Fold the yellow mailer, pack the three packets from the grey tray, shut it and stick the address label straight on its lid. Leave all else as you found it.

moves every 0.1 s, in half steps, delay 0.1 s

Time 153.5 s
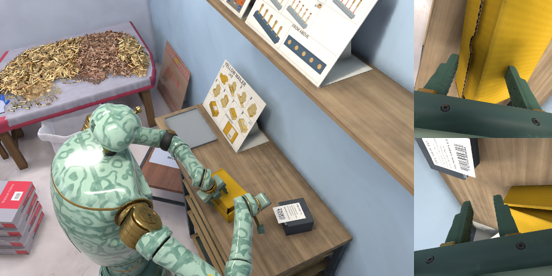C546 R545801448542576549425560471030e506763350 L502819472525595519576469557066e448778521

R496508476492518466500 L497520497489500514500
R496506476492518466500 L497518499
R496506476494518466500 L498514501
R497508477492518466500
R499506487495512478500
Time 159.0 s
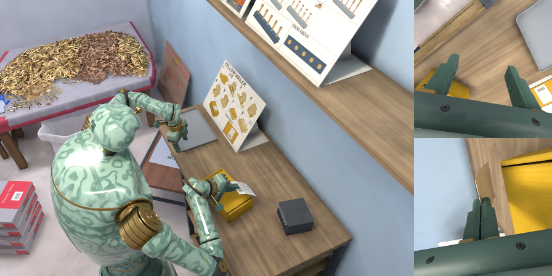C546 R517800475571556543453583469000e495795387 L462799533511599508539488591065e397759570

R465502520496488511500
R484500509
R496500502
hold
hold
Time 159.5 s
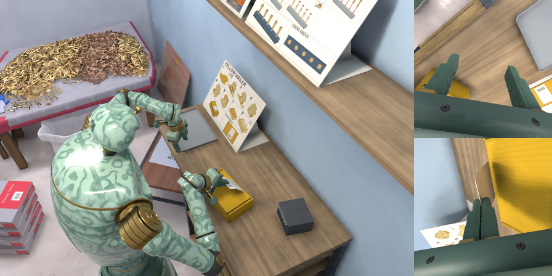C546 R511800479564561546450579464000e494796390 L461799533511599508539488591065e397759570

R499506503
R498514505500498500500
R498516505
R498514501
R490518493
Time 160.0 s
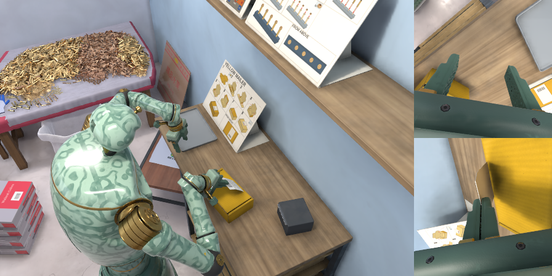C546 R511803480564561547451579464000e494796389 L461799533511599508539488591065e397759570

R484522488
R480530485
R483536486
R484540488
R487538490
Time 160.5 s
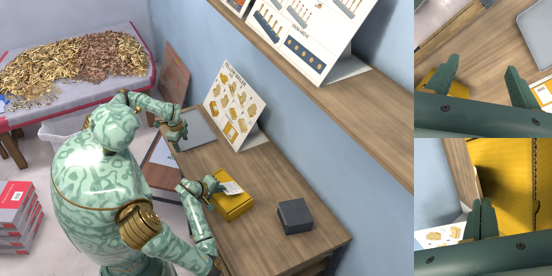C546 R507811477564561547451579464000e492797384 L461799533511599508539488591065e397759570

R490532493
R494522496
R497512497
R499506498500500500513
R499504498
